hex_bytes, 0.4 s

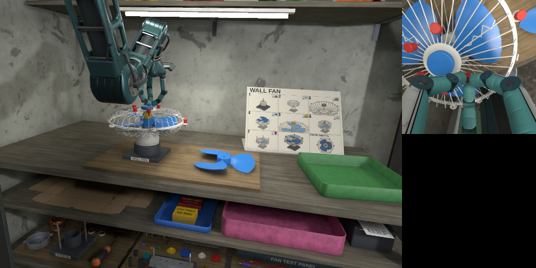R -167 147 900, -2 100 6, 31 7 -95, 4, tips 0 -13 149, 8 5 148, -8 5 148. Base. Camera 370, 1 27 96, 100 -5 0

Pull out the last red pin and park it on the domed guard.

BCF8BD8647BA796805DC38007448678F089589D70C88B892800800800
